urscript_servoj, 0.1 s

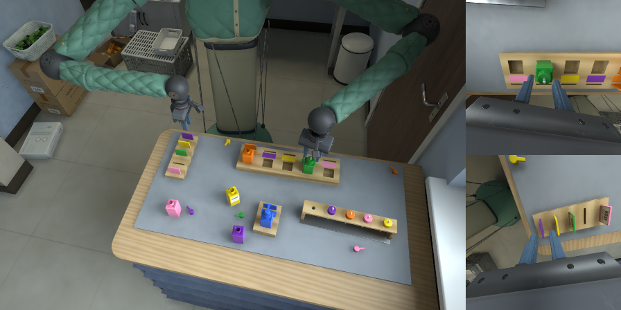R joints 53 52 -81 133 -120 90 1, 497 -161 140, 0 0 -100, 98 -20 0, 24. L joints 60 62 -80 114 70 -81 -152, 656 334 134, 0 0 -100, -41 -91 0, 37. Torso joints 888. Base. Camera 1351 106 1159, -56 -6 -82, -3 100 -5
servoj([0.9284, 0.9094, -1.4082, 2.3295, -2.1025, 1.5795, 0.0145]) # right
rq_move(200) # right
servoj([1.0466, 1.0807, -1.3929, 1.9961, 1.2222, -1.4065, -2.6456]) # left
rq_move(170) # left
set_torso([0.888])
set_base([0.000, 0.000, 0.0000])

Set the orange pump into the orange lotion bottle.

servoj([1.0905, 1.0969, -1.3531, 2.0231, 1.2789, -1.4695, -2.6074]) # left
set_base([0.000, 0.000, -0.0004])
